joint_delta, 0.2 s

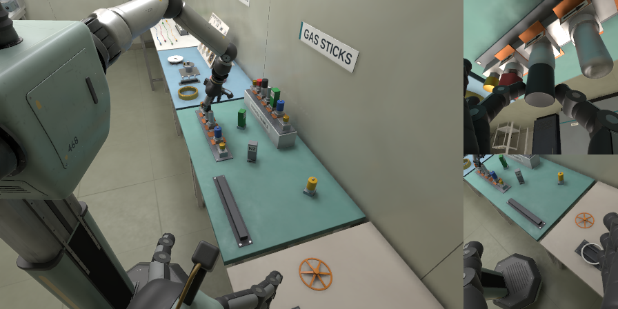R joints -15 79 43 126 -69 39 166, 421 -273 463, 25 78 -58, 91 -39 -13, 126, tips 0 -75 145, 23 74 147, 0 74 147, -23 74 147. L joints -61 110 12 78 -64 12 162, 291 687 125, -35 16 -92, -38 -92 -1, 29, tips 0 24 144, 23 -79 145, 0 -23 147, -23 -78 145. Torso joints 897. Base. Camera 450 -426 798, -3 75 -67, 100 3 0

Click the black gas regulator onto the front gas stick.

R499503497498503500500500 L500502500498498502499501t500501500i500500500m500499499r500500500
